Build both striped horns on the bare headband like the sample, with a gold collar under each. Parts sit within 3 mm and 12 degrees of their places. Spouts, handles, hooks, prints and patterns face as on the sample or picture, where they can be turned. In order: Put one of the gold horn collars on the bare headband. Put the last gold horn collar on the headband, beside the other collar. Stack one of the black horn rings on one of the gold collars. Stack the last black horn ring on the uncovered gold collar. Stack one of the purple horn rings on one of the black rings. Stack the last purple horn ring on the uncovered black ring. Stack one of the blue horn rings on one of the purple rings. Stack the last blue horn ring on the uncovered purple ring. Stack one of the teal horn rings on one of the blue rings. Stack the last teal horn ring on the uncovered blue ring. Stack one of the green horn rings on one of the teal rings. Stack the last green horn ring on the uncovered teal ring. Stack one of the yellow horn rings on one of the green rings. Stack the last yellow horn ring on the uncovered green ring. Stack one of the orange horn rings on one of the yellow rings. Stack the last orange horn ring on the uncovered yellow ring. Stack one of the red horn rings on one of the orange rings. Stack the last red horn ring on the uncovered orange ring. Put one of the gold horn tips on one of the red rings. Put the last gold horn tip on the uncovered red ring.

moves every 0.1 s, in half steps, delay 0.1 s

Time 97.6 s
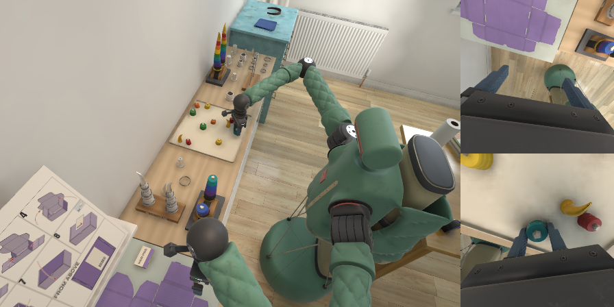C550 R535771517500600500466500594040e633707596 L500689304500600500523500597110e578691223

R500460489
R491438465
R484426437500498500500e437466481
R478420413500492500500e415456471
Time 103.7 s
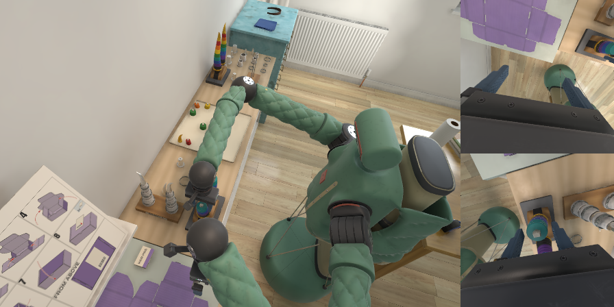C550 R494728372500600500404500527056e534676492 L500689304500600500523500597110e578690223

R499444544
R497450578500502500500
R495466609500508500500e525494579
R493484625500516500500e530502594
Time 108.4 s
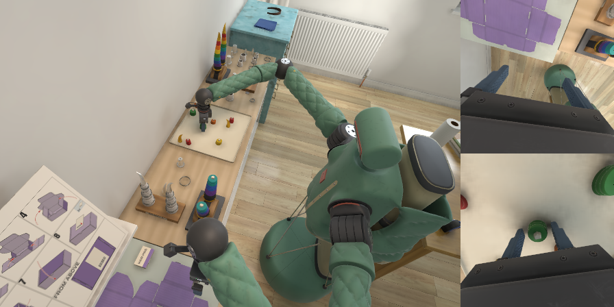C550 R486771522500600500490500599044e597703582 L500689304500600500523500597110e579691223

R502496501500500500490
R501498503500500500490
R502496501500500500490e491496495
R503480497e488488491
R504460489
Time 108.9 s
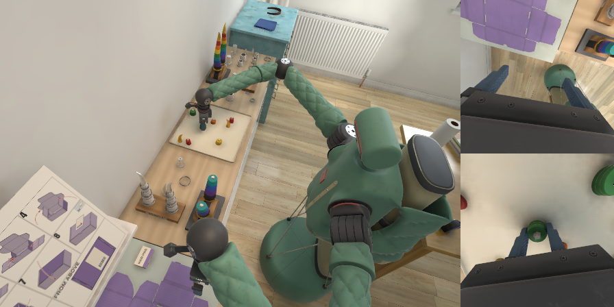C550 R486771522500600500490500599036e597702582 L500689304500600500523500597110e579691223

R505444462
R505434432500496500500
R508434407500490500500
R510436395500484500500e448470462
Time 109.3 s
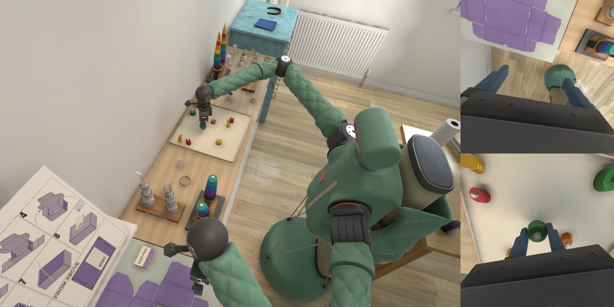C550 R486761513500600500489500599036e594698580 L500689304500600500523500597110e579691223

R510438389500476500500e444466456
R509440386498470499500e440470453
R508442388498468499500e438474448
R509440386498468499500e438472443
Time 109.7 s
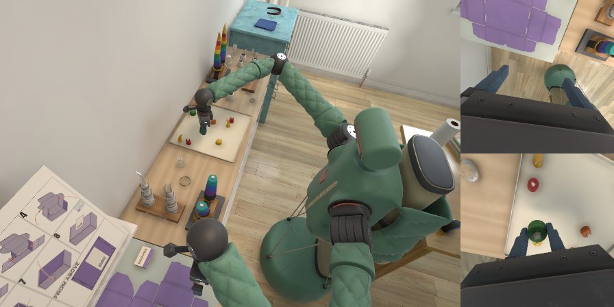C550 R488748490500600500473500596036e584690572 L500689304500600500523500597110e579691223

R512444385500466500500e437472439
R512446383500466500500e438474437
R510448384500468500500e436474430
R510450384498468499500e435478426
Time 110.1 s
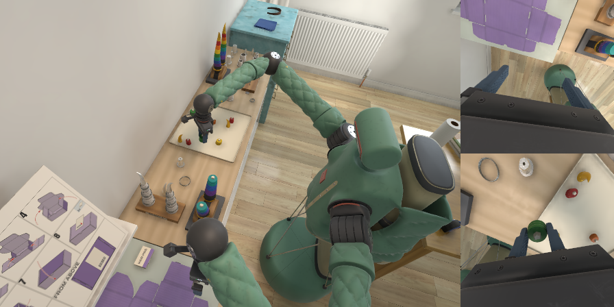C550 R489736465500600501450500587036e572683561 L500689304500600500523500597110e579691223

R511454383498468499500e437480422
R511456383499468502500e439478416
R511460381499468502500e440482412
R511460381500466500500e442484409
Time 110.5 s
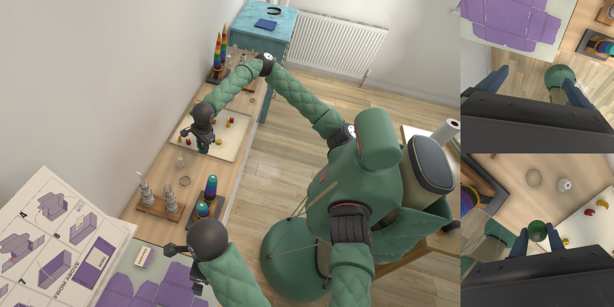C550 R490727440500600500431500572036e559677545 L500689304500600500523500597110e578691223

R509464380498466499500e442488402
R511468376498468499500e445488399
R511470376499468502500
R511472374499468502500
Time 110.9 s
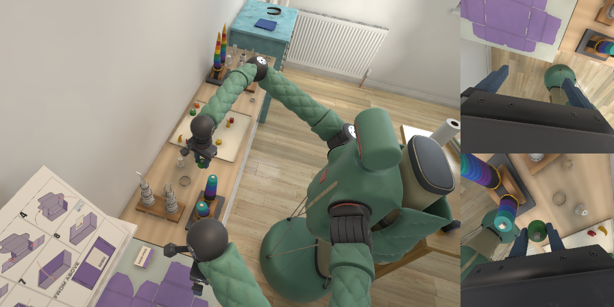C550 R491720414501600500415501553036e548673526 L500689304500600500523500597110e578690223

R511474381500470500500
R511476381498474499500
R511480393497482501500
R510488412499490502500
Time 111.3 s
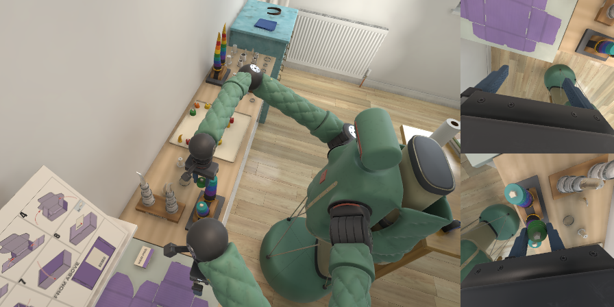C550 R493715387501600500406500533036e539670504 L500689304500600500523500597110e578690223

R509500435500494500500
R505510457
R502514482
R503514497
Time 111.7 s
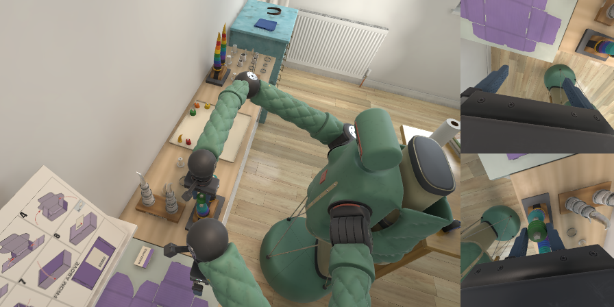C550 R493715372501600501404500528036e535670491 L500689304500600500523500597110e578690223

R503508503
hold
hold
hold
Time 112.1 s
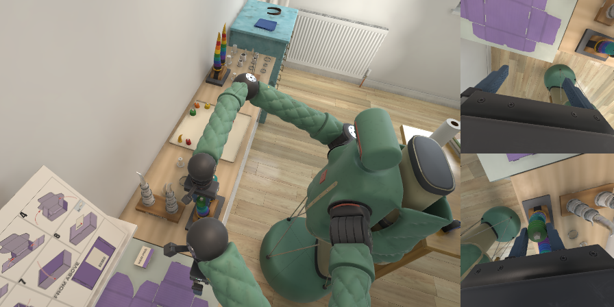C550 R493717371501600500404501528036e535671490 L500689304500600500523500597110e578690223

hold
hold
R503496503
hold
hold
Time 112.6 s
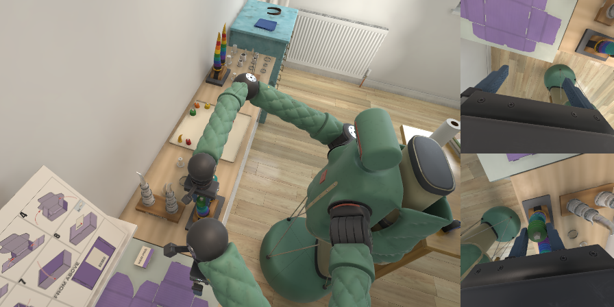C550 R493717371501600500404500528036e535671490 L500689304500600500523500597110e578690223

hold
R504504501e497504490
R504512501
R504514501
R502514501
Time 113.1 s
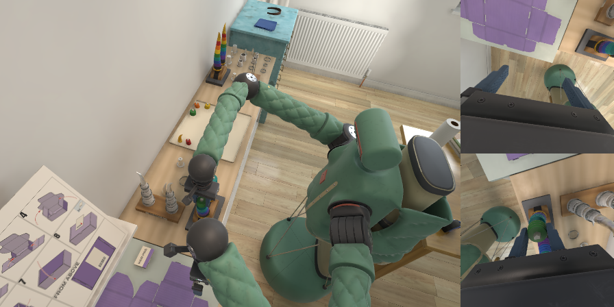C550 R494719371500600500404500528036e535671490 L500689304500600500523500597110e578690223

R502514501
R504514501
R504516501
R503520503
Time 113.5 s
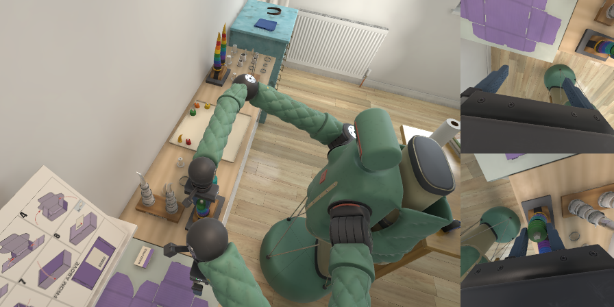C550 R494722371500600500404500528036e535672491 L500689304500600500523500597110e578690223

R503518503
hold
R503504503500500500500
R503498503
R501496503
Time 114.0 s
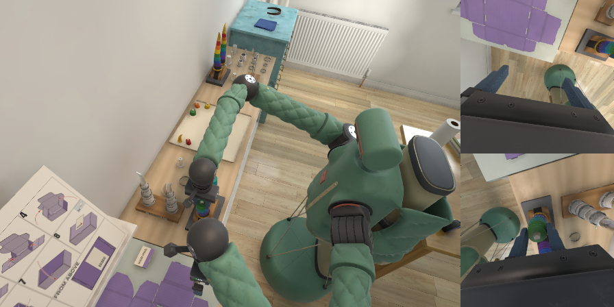C550 R494723371500600500404500528036e534673491 L500689304500600500523500597110e578690223

hold
hold
hold
R504496501500500500516
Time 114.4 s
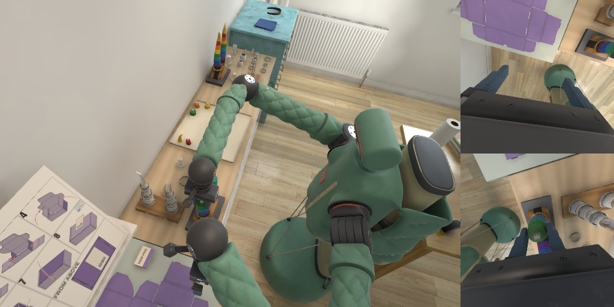C550 R494723371500600500404500528036e534673491 L500689304500600500523500597110e578690223

hold
hold
hold
hold
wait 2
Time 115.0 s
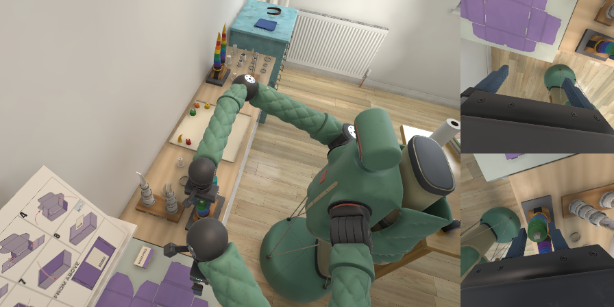C550 R494723371500600500404501528052e534673491 L500689304500600500523500597110e578690223

hold
R501494503
R503480503
R502462507
R498456529
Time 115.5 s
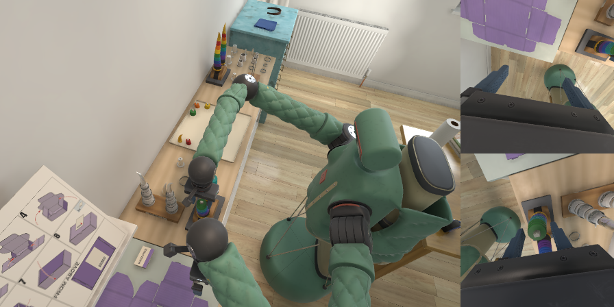C550 R494721371501600500404501528052e535673491 L500689304500600500523500597110e578690223

R494460557
R488480591500498500500
R483500617500492500504
R483518624500484500500
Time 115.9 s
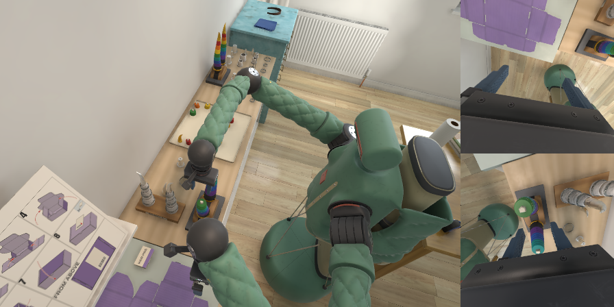C550 R492715386500600500404500527052e538671501 L500689304500600500523500597110e578690224

R484524622500478500500e523534589
R483528624500472500500e526536588
R484528626500468500500
R485528624502466501500
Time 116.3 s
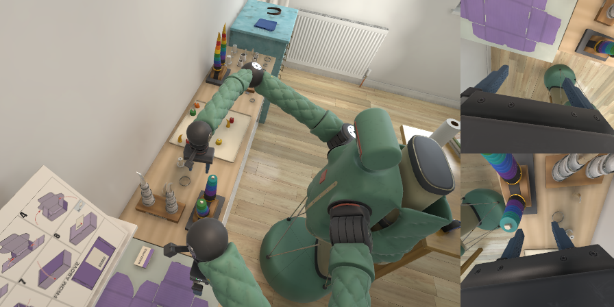C550 R488721412500600500400500509056e544677522 L500689304500600500523500597110e578690223

R484528622502466501500
R483528624500466500500
R482528625500466500500e541540574
R483528624500466500500e542532566
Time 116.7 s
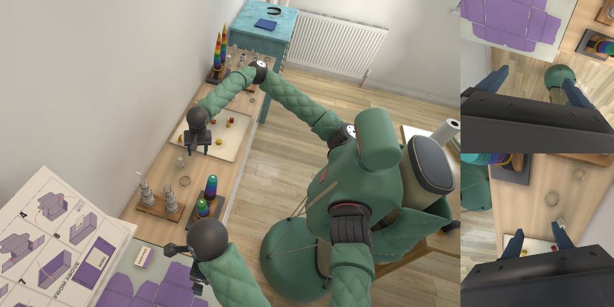C550 R485728438500600500401500484056e553686541 L500689304500600500523500597110e578690223

R483528624500466500500
R482528625500466500500
R483530624502466501500
R483528624502466501500
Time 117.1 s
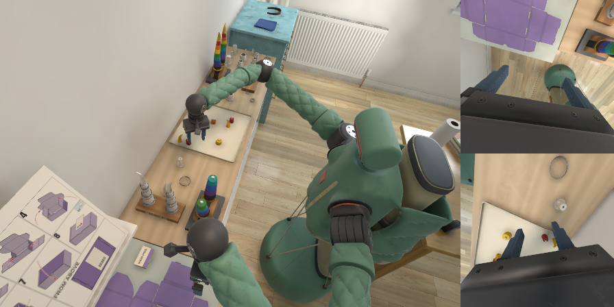C550 R480735468500600500410500457056e567694560 L500689304500600500523500597110e579691223

R484528622500466500500e541528545
R483528624500466500500
R483528624500466500500
R483528624502466501500
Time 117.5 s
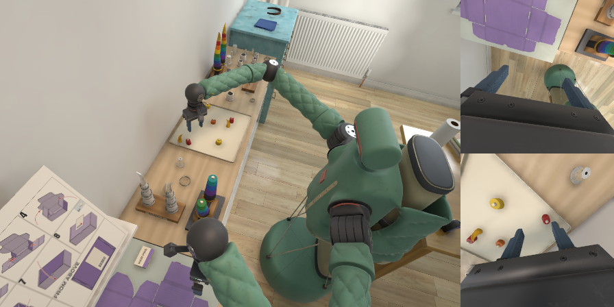C550 R477741491500600500421500438056e575698568 L500689304500600500523500597110e579691223

R484528622502466501500
R484526620500466500500e528518523
R483528624500466500500e527518520
R482530625499468502500e527522520
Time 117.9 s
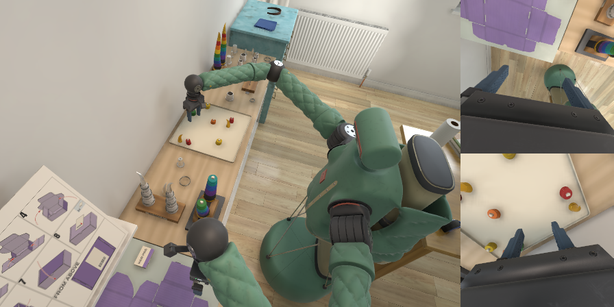C550 R474747517501600500439500421056e584704575 L500689304500600500523500597110e579691223

R484532620501472503500e518522515
R487528608502482501500e510514508
R488528591502488501500
R491526567
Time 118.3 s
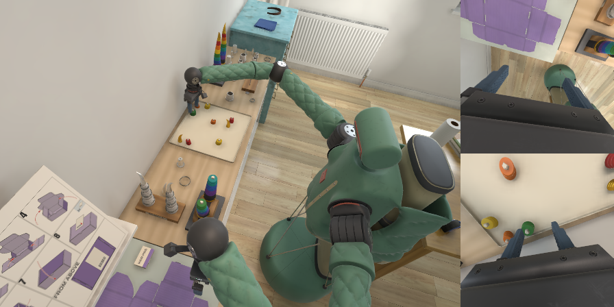C550 R471754541500600500454500411056e591707579 L500689304500600500523500597110e579691223

R494526545
R500524523500500500500
R502518507
R502508501
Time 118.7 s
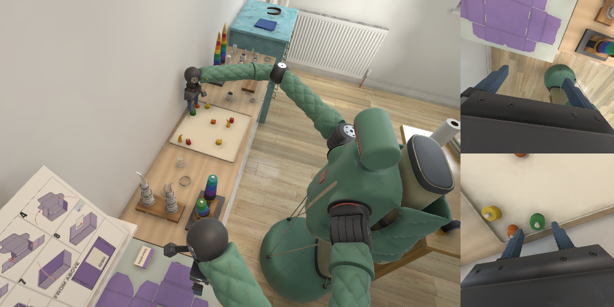C550 R470760550500600500456500410056e593710581 L500689304500600500523500597110e579691223

hold
R502498501
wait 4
R501498498
hold
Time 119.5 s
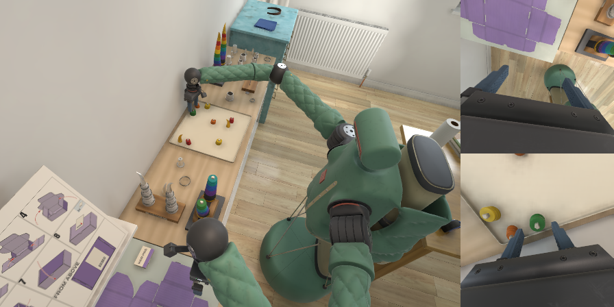C550 R470761550500600500456500410056e593710581 L500689304500600500523500597110e579691223

R502498501
hold
hold
R502512501
R501526503
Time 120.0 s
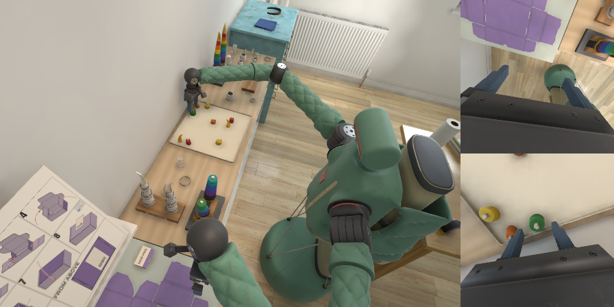C550 R469761549500600500456500410056e592710580 L500689304500600500523500597110e579691223

R503536503500498500500
R503536503
R504528501
R502518501500500500460
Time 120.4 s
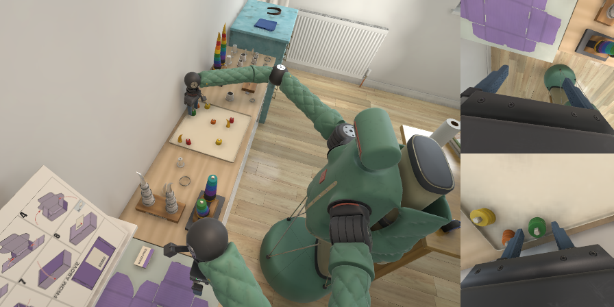C550 R469768550500600500456500410056e592713581 L500689304500600500523500597110e579691223

R502508501500500500460
R502502501500500500460
R502498501499500502462
R502496501
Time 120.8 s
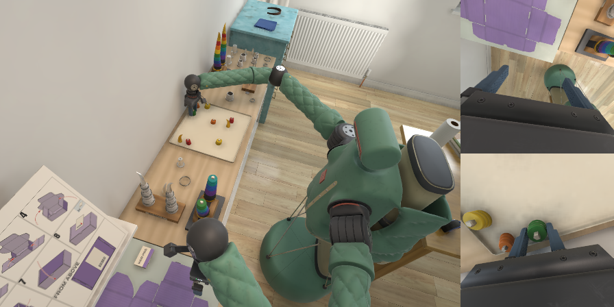C550 R469771550500600500456500410036e592714581 L500689304500600500523500597110e579691223

R505482498500500500500
R506464489
R512448462
R519444430
